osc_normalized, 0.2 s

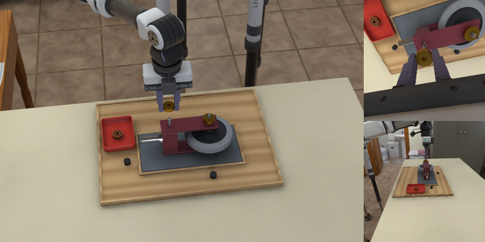R 755 17 185, 1 0 -100, -31 95 0, 27. Base. Camera 1763 281 1227, -67 -15 -73, -21 98 -1

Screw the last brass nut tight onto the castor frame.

[0.000, 0.000, -0.118, 0.000, 0.000, 0.000, 1.00, 0.000, 0.000, 0.000]
